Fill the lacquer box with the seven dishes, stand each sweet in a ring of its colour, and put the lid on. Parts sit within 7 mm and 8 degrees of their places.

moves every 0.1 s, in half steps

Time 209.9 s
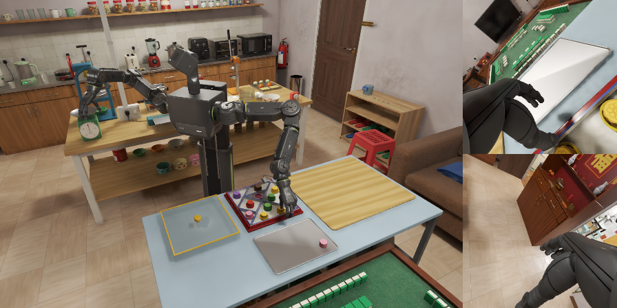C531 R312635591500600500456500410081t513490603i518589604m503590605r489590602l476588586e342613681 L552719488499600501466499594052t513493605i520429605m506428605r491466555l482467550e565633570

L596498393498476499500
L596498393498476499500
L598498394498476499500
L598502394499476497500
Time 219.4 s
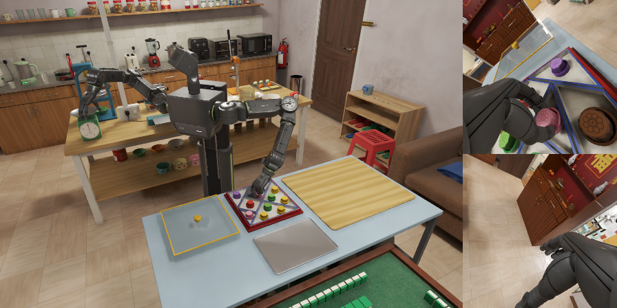C531 R312635591500600500456500410081t513490603i518589604m503590605r489590602l476588586e342613681 L523725530499600500581500559027t512483605i520443606m506443605r491465550l482466545e566637596

L500486500t500503500i500497500m500497500
L500466500t500508500i500490500m500491500r500500502l500500501
L500446500t500511500i500486499m500487500l500501502
L495430497t500507500i500489499l501501503
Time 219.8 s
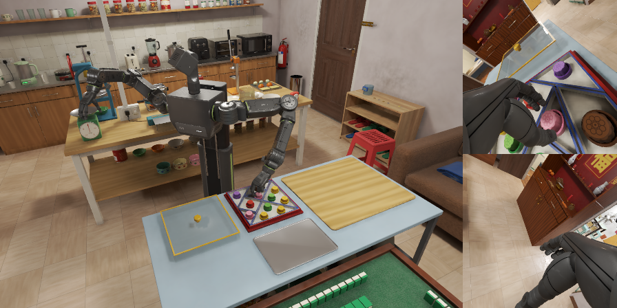C531 R312635591500600500456500410081t513490603i518589604m503590605r489590602l476588586e342613681 L523721530500600500581500559043t513490605i520434606m506434606r491465551l482466546e565635598

L486424491r500500502
L465438477l500500501
L441456462r500500502l500500502e506480449
L417476445500498500500e508490406
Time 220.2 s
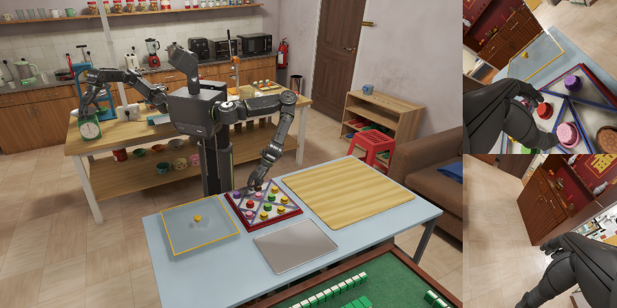C531 R312635592500600500456500410081t513490603i518589604m503590605r489590602l476588586e342613681 L519710527500600500581500559052t513493605i520428605m506428605r491465553l482467549e565630597

L398490433e508502382
L388496426r500501501e500522365
L382498425499498502500
L382498425
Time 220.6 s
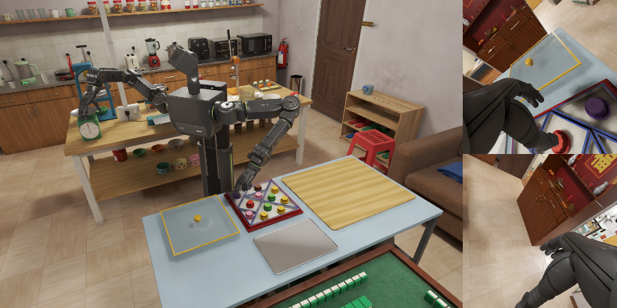C531 R312635591500600500456500410081t513490603i518589604m503590605r489590602l476588586e342613681 L503709516500600501580499559052t513493605i520428605m506428605r491466555l482467550e566632578

L383498423
L383498423497496501500
L383498423
L383498423
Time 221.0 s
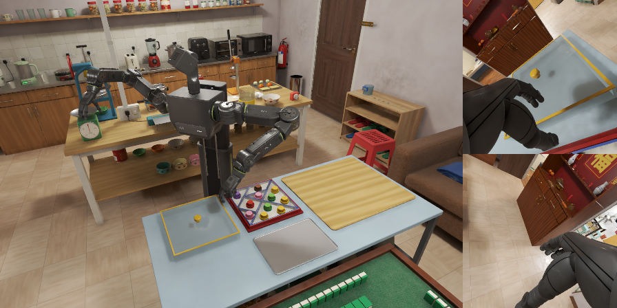C531 R312635591500600500456500410081t513490603i518589604m503590605r489590602l476588586e342612681 L485709504500600500580500560052t513493605i520428605m506428605r491466555l482467550e561638556

L383498423500496500500
L383498423
L386498425
L395500431e413512402
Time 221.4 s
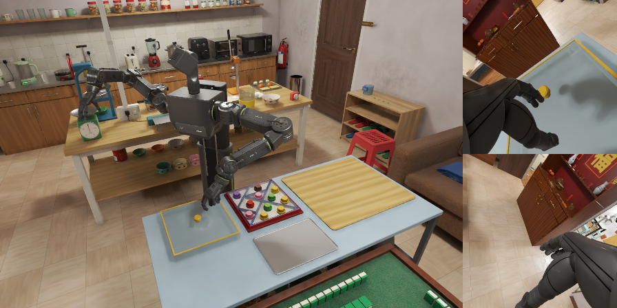C531 R312635591500600500456500410081t513490603i518589604m503590605r489590602l476588586e342612681 L466709492500600501579499562052t513493605i520428605m506428605r491466555l482467550e549642536

L407502441497498501500
L434508455
L458512473
L481512485
